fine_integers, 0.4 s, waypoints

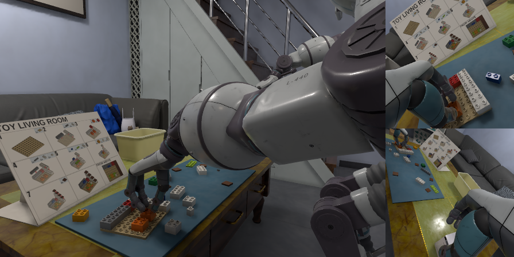R 542 -459 276, 0 0 -100, 70 71 0, 50, tips 22 23 153, 30 93 155, 6 93 154. L 557 401 56, 3 1 -100, -96 -28 -3, 11, tips 21 -42 153, 34 -74 154, 9 -73 153. Camera 105 865 369, 55 -82 -16, -83 -56 1
54222,-45854,27646,11922,29032,50,4990,2172,2271,15315,2981,9300,15479,587,9301,15441,55717,40130,5565,-24939,18654,-317,1085,2146,-4191,15273,3353,-7371,15408,867,-7261,15260

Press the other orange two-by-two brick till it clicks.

54269,-45835,27623,11925,29035,42,4964,2170,2296,15314,2980,9324,15493,585,9292,15444,55393,39984,3938,-24975,18682,-296,682,2176,-4613,15190,3351,-7259,15405,874,-7282,15376
